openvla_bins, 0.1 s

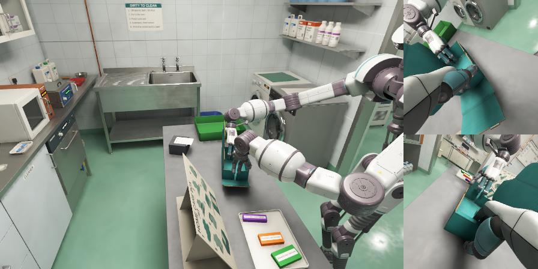R 186 130 1432, -5 92 40, -13 39 -91, 33, tips 22 34 152, 30 87 154, 6 89 154. L 180 220 1173, -19 96 22, -4 22 -98, 0, tips 83 -118 99, 33 -100 130, 7 -104 138. Base. Camera 843, 1 -87 -50

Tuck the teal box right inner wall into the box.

128 128 129 128 128 128 54 128 130 127 128 127 127 128 127 127 128 128 128 128 128 128 0 128 128 128 128 128 128 128 128 128 128 128 128
